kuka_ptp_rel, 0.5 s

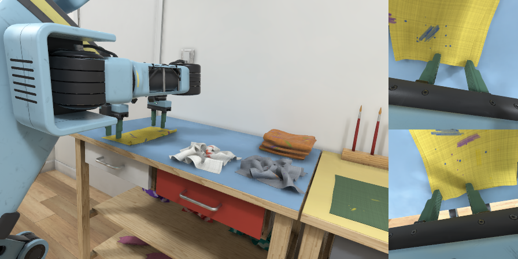R joints 127 9 -95 105 91 -85 97, 412 32 802, 0 0 -100, -1 -100 0, 46. L joints 123 -9 -91 23 90 -89 -148, 681 29 802, 0 0 -100, 2 100 0, 46. Torso joints 292. Base. Camera -199 -667 1058, 85 47 -23, 50 -86 9

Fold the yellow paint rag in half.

R: PTP_REL {A1 1.68, A2 2.94, A3 2.60, A4 -0.66, A5 2.41, A6 -2.59, A7 -16.76}
R: GRIP(32.3)
L: PTP_REL {A1 2.77, A2 5.23, A3 -2.26, A4 7.53, A5 3.41, A6 -1.08, A7 15.74}
L: GRIP(31.8)
SET_torso({t1 1.0})
